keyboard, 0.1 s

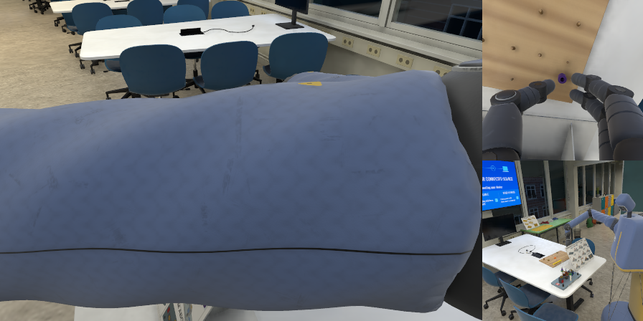R 113 581 503, 3 100 -4, 45 -5 -89, 25, tips 0 -24 176, 15 23 178, -15 23 178. Base. Camera 650, 0 56 83, 100 1 0

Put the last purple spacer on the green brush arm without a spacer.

> f7 w1
